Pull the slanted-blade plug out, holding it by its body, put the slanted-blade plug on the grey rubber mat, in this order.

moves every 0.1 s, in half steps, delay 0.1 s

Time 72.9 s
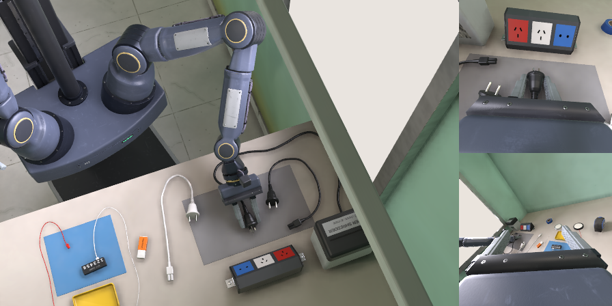C566 R356816371585515449448541425110e342761453 L508893374527563427406500465036e504803474

hold
hold
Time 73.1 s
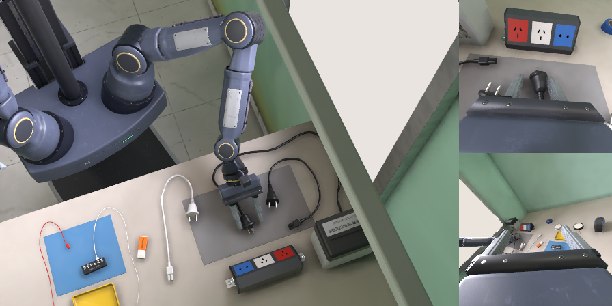C566 R356816371585515449448541425110e342761453 L508893374527563427406500465058e504803474

hold
L498486504500500500515
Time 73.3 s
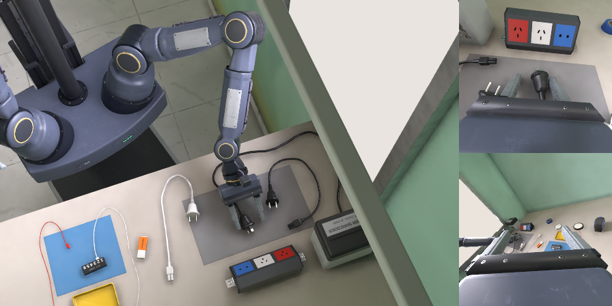C566 R356816371585515449448541425110e342761453 L508893374527563427406500466060e503803474

L496462511
L490434517
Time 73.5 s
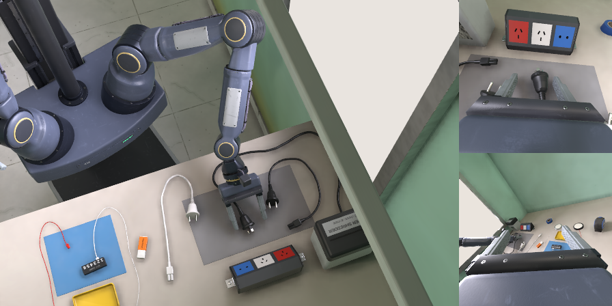C566 R356816371585515449448541425110e342761453 L508891375527563427406500465075e503802474

L490412523
L490406523
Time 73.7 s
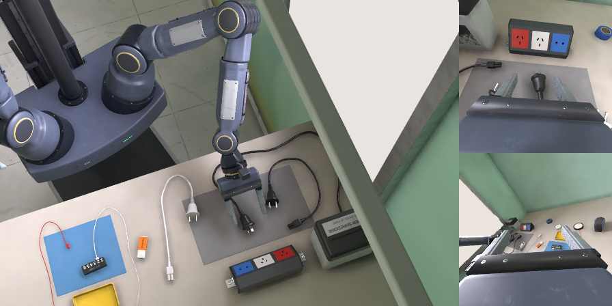C566 R356816371585515449448541425110e342761453 L507883377527563427406500465075e500796476

L491414522
L492440516
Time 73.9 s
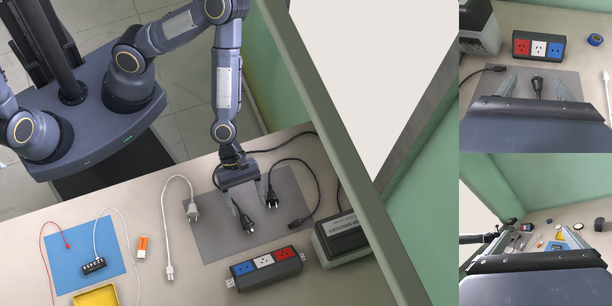C566 R356816371585515449448541425110e342761453 L506873379527563427406500465075e493786480

L496470508
hold
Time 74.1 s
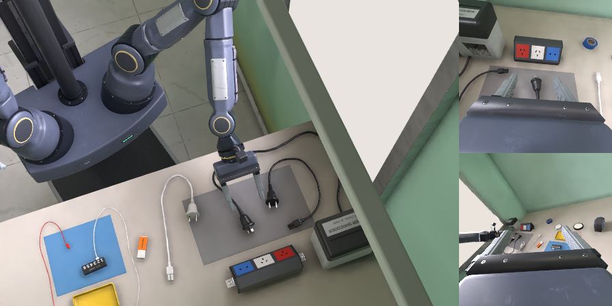C566 R356816371585515449448541425110e342761453 L506868381527563427406500465075e487780482

hold
hold
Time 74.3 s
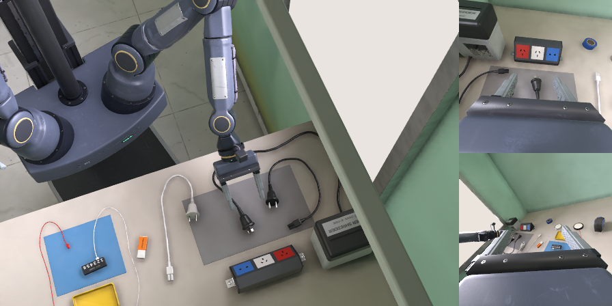C566 R356816371585515449448541425110e342761453 L506867381527563427406500466075e486779482

hold
hold
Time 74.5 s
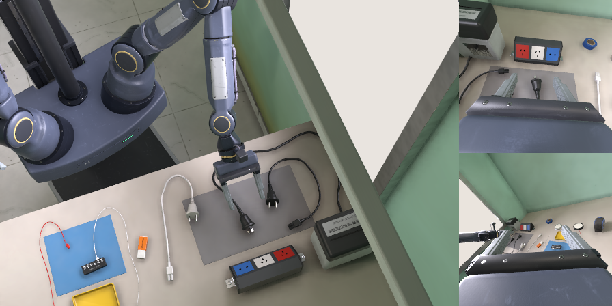C566 R356816371585515449448541425110e342761453 L506867381527563427406500466075e486779482

hold
hold
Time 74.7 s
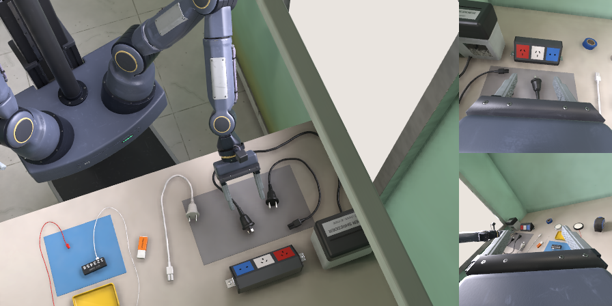C566 R356816371585515449448541425110e342761453 L506867381527563427406500466075e486779482

hold
hold
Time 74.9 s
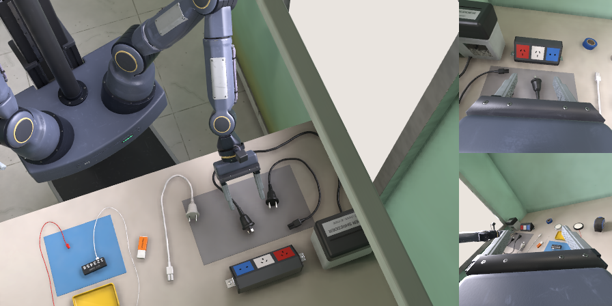C566 R356816371585515449448541425110e342761453 L506867381527563427406500466075e486779482

done
